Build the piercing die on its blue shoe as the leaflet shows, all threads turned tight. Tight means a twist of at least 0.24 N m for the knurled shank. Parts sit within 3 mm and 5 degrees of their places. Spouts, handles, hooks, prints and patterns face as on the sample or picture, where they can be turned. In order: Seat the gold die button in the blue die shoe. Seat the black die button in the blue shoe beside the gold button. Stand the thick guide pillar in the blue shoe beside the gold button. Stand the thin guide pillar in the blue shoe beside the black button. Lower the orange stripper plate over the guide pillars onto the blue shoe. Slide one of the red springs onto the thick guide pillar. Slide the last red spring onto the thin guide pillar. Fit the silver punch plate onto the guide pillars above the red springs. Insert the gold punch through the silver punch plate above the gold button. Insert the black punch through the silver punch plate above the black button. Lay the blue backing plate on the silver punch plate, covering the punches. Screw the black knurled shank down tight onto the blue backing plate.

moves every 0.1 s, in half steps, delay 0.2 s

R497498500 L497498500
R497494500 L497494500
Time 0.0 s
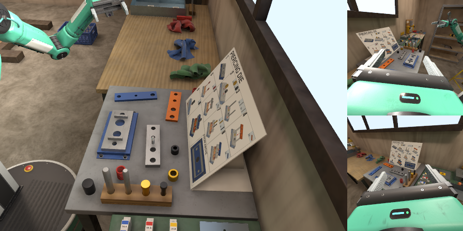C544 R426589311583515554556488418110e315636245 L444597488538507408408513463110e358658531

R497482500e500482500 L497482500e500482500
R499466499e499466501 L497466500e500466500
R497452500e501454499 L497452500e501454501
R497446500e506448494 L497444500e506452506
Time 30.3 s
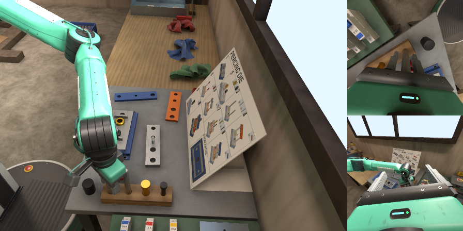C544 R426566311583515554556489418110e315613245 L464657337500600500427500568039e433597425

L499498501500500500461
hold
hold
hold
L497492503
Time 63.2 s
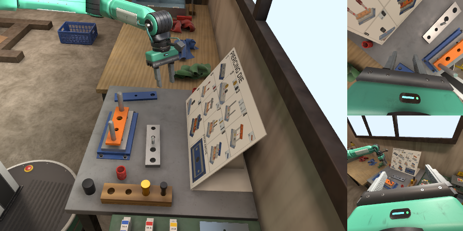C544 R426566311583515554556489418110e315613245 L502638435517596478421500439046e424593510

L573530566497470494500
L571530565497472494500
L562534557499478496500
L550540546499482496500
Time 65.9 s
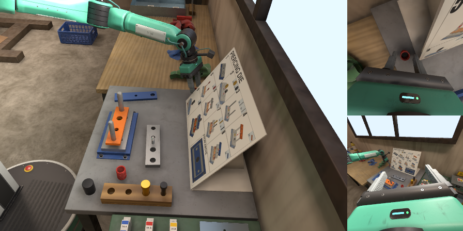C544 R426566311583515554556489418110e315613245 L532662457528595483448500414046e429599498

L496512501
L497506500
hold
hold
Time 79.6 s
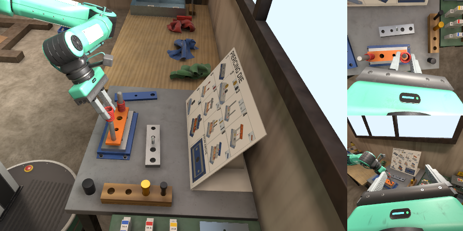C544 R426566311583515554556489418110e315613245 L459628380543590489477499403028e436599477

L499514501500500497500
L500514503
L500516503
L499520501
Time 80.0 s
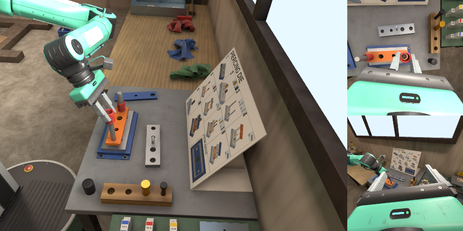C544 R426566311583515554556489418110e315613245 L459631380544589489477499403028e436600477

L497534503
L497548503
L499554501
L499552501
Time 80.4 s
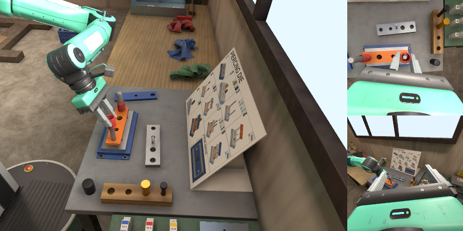C544 R426566311583515554556489418110e315613245 L459638380544589489477499403028e434603478

L499546501
L499536501
L497524503
L497514503
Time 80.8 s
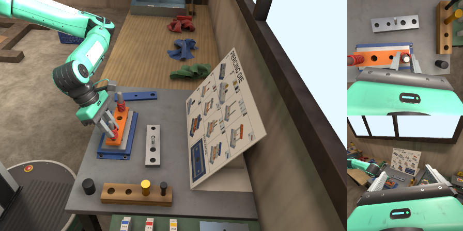C544 R426566311583515554556489418110e315613245 L459649380544589489477499403028e432608479

L499506501
hold
hold
hold
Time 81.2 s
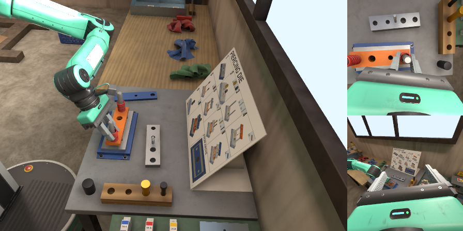C544 R426566311583515554556489418110e315613245 L459651380544589489477499403028e431610479

L499498501
hold
hold
hold
L499498501500500500515
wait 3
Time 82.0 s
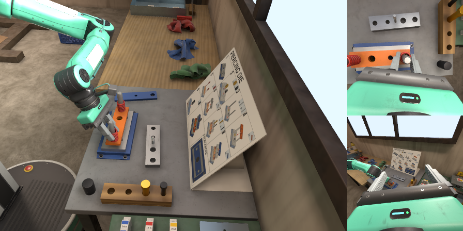C544 R426566311583515554556489418110e315613245 L459651380544589489477499403034e431610479

L497494503
L497484503
L499466504500498500500
L500442503500494500500
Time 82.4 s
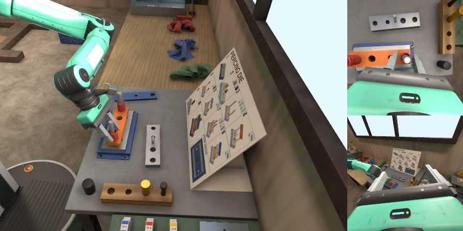C544 R426566311583515554556489418110e315613245 L459651380544589489477499403043e431610479

L504424504499480501524
L520414509499456501500e524454465
L538416513500438503500e534420458
L552432513500432503500e534402458
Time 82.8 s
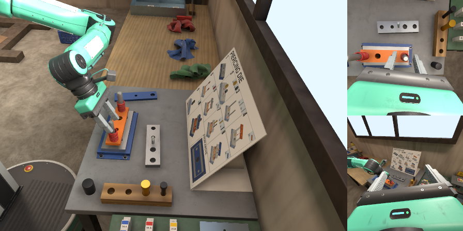C544 R426566311583515554556489418110e315613245 L461638380544590494488499401058e434606477

L562456515500430500500e527404459
L566480516500430500500e520414458
L565504515499430501500e513430453
L558528513499430501500e506460449
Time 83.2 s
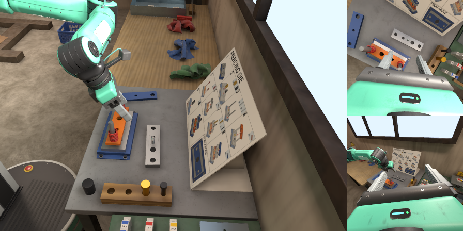C544 R426566311583515554556489418110e315613245 L473626383540590516539499408067e440587468

L548548512497432500500e501504446
L537562509497432500500e496534442
L528572509499432501500
L520578506499432501500
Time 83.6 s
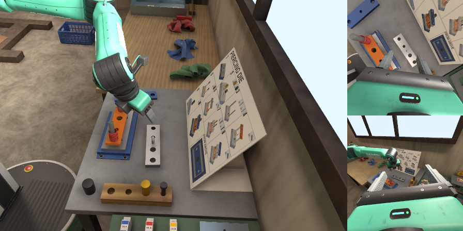C544 R426566311583515554556489418110e315613245 L485634385525591533580499440067e442578458

L513582504497434500500
L508582503499438499500
L503572503499452499500
L499552501499474499500
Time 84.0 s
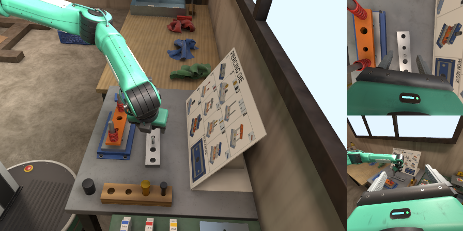C544 R426566311583515554556489418110e315613245 L490651386505591540599500488067e440589445

L499530501
hold
L497500503
L497498503500500500500
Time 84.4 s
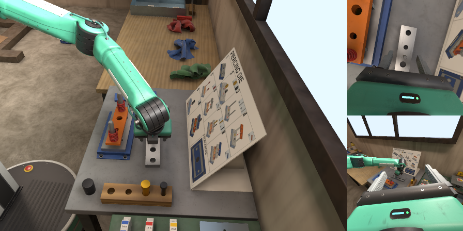C544 R426566311583515554556489418110e315613245 L491661386498592540600500505067e437595439

hold
L499498501
hold
hold
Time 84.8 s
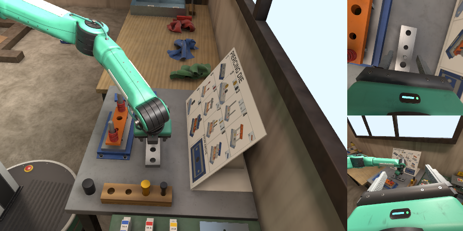C544 R426566311583515554556489418110e315613245 L491662386498591540600500505067e437595439

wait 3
L497508503
L497518506
L497524506501502499500
L499524504
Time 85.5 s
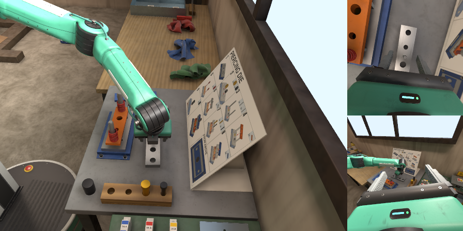C544 R426566311583515554556489418110e315613245 L491662386498591540600500505067e437595438

L497520503500500500500
L497514503500500500460
L496508501500500500460
L497502500500500500460
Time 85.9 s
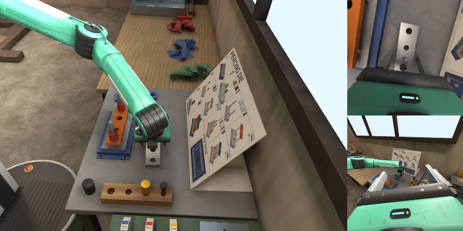C544 R426566311583515554556489418110e315613245 L491668387499591541600499505067e436598438

L499500501500500500490
L499498501500500500490
L497488503500502500490
L499470501500506500500
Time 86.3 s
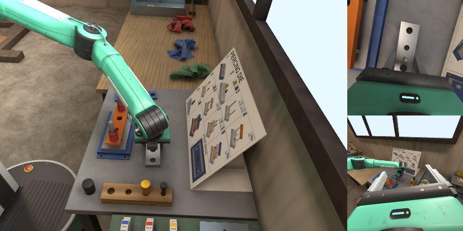C544 R426566311583515554556488418110e315613245 L490669387499591541600499504048e436598437

L501442501500526500500
L501420501500550500500
L501410501500564500500
L501410501500568500500
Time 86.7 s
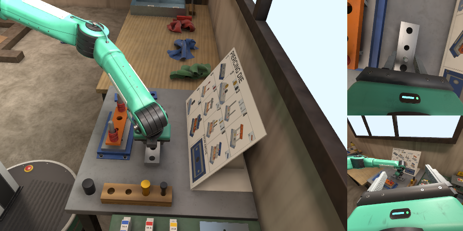C544 R427566311583515554556489418110e315613245 L491664386502591541600500495048e437596440

L503416500500570500500
L503422500500572500500
L500426500501570499500
L497428500501570499500
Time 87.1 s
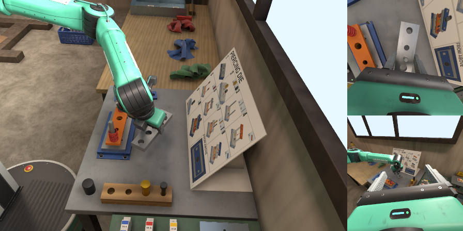C544 R426566311583515554556489418110e315613245 L492648386520591536588500452048e441585453

L494428500500570500500
L493428501500570500500
L491430503500572500500
L489432503500572500500
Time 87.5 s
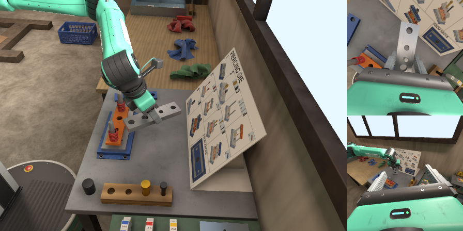C544 R426566311583515554556489418110e315613245 L492632386537591518544500410048e442575465

L484432507499570499500
L479434510499570499500
L472436514501570499500
L466444519501572499500
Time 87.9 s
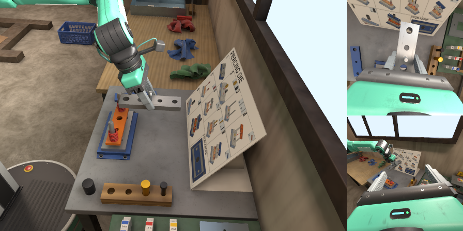C544 R426566311583515554556489418110e315613245 L490619386541591496490500400048e440569479

L457456525500572500500
L450472532500570500500e477504565
L447500535500570500500e472510563
L451524533499572499500
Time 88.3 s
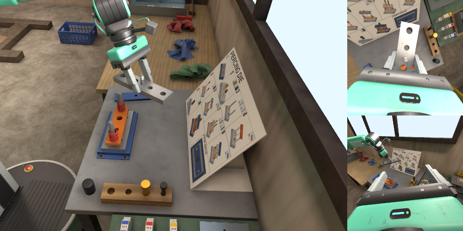C544 R426566311583515554556489418110e315613245 L483608390533591475440500420048e436566492

L462550524500572500500
L473564515500570500500
L481572510501566501500
L489566506500556500500
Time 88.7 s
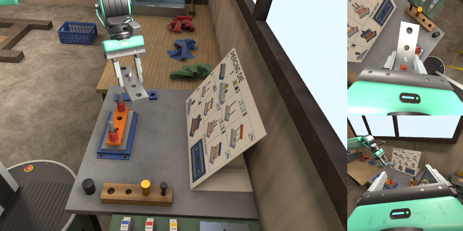C544 R426566311583515554556489418110e314613246 L473613396516591461407501463048e431571504

L491548503499534499500
L494530503
L496510504
hold
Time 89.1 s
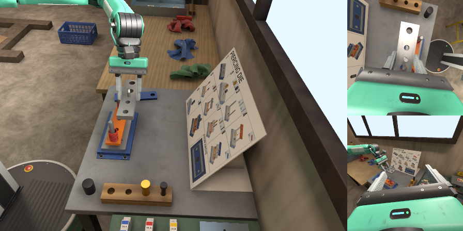C544 R427566311583515554556489418110e314613246 L471628397499591458400500503048e431580504

hold
hold
hold
hold
hold
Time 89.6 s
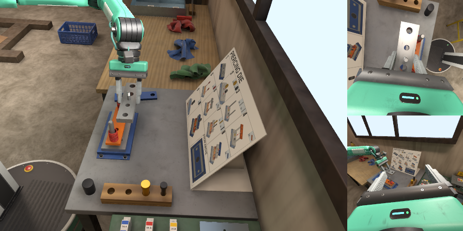C544 R426566311583515554556489418110e314613246 L471630397499591459400501503048e430582504

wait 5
L484494501
L470496501
L458498502499500501500
L452498502
L458502502
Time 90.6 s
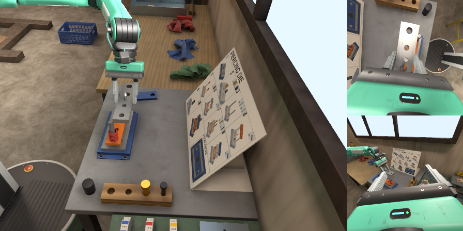C544 R426566311583515554556489418110e314613246 L468631397499591459400501503048e430582505

L469508502
L480510503501500501500
L491510503
L497512503
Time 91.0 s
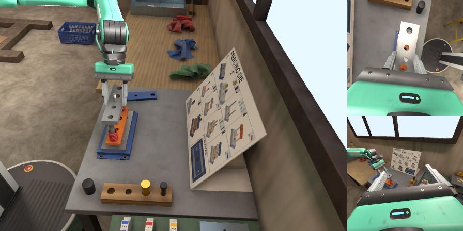C544 R426566311583515554556489418110e314613246 L459633396499591458400500503048e428583507

L499516501
L499522501e501508496
L497526503e500510497
L497522503e499512499
